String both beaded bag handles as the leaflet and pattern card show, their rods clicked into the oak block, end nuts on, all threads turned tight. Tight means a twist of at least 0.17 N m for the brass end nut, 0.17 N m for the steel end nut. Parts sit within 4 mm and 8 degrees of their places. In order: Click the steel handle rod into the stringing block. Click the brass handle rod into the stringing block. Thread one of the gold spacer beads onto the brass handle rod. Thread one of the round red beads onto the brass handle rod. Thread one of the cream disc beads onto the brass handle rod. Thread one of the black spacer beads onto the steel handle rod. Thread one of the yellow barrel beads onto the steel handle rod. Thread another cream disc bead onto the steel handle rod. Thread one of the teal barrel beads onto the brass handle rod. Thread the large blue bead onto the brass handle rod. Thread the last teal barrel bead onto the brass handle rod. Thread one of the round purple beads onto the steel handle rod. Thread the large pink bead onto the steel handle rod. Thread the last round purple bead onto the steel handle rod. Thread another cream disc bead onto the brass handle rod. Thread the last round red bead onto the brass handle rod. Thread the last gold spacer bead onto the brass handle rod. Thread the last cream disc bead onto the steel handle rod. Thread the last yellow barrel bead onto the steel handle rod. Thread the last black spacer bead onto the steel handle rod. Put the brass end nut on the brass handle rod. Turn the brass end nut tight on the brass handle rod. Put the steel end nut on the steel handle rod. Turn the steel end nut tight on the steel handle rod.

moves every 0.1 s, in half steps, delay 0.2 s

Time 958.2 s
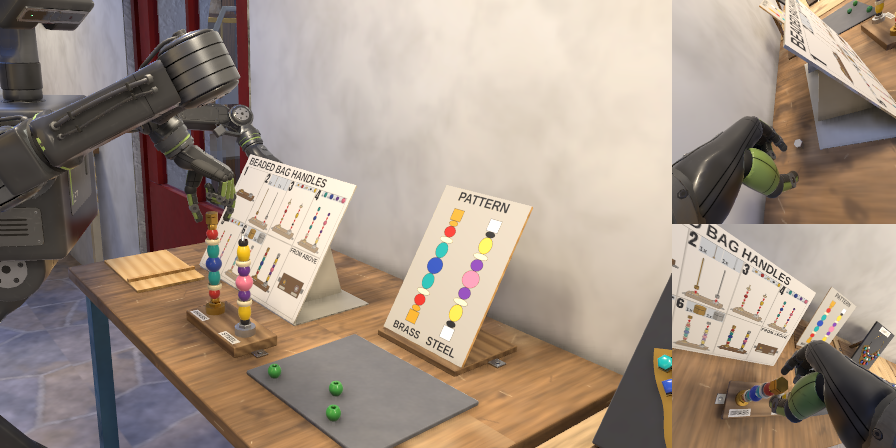C516 R442582548500600500595500531022t515521625i515573626m506544571r490541561l478540557e452512477 L453605671495600492416500554020t515477624i515428625m506457574r490460567l478461560e368549661

R498498498502406500500r500500502l500500501
R498500500502412502500
R498500500502418502500m500500501r500501501
R498498500502422502500
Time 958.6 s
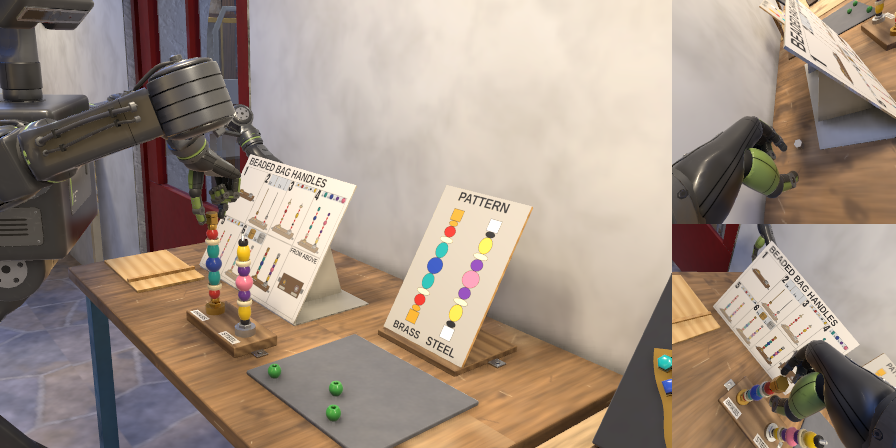C516 R442582548501600499550500587021t515522625i515571625m506544573r490539565l479539560e454521456 L453605671495600493416500554020t515477624i515428625m506457574r490460567l478461560e368548661

R500498498502424502500e505532489
R500498498502426502500
R498498498502426500500
R498498498500420500500
